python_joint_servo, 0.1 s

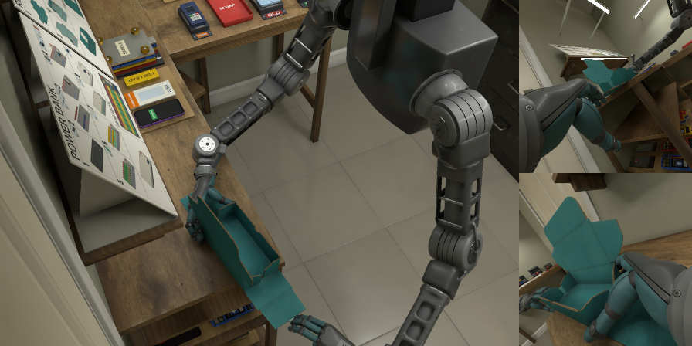R joints 13 12 -26 81 87 -45 -11, 515 31 828, -23 87 -44, 94 32 15, 96, tips 18 -23 118, 21 115 119, 4 116 120, -13 110 120. L joints -2 23 22 64 111 -89 -109, 428 369 754, 39 -65 -65, -32 56 -76, 81, tips 15 1 125, 21 -95 125, 4 -95 126, -13 -95 122. Torso joints 358. Base. Camera 769 796 2110, -26 -54 -80, -90 43 0
right.servo_j([0.230, 0.216, -0.452, 1.416, 1.524, -0.793, -0.185])
right.gripper.move(0.096)
right.move_thumb(0.018, -0.023, 0.118)
right.move_index(0.021, 0.115, 0.119)
right.move_middle(0.004, 0.116, 0.120)
right.move_ring(-0.013, 0.110, 0.120)
left.servo_j([-0.044, 0.409, 0.377, 1.110, 1.938, -1.547, -1.895])
left.gripper.move(0.081)
left.move_thumb(0.015, 0.001, 0.125)
left.move_index(0.021, -0.095, 0.125)
left.move_middle(0.004, -0.095, 0.126)
left.move_ring(-0.013, -0.095, 0.122)
torso.move(0.358)
base.move(0.000, 0.000, 0.000)

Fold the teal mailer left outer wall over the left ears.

right.servo_j([0.231, 0.215, -0.452, 1.414, 1.524, -0.793, -0.187])
right.move_thumb(0.018, -0.022, 0.118)
right.move_index(0.021, 0.114, 0.119)
right.move_ring(-0.013, 0.111, 0.119)
left.servo_j([-0.091, 0.403, 0.372, 1.257, 1.900, -1.480, -1.803])
left.move_ring(-0.012, -0.095, 0.122)
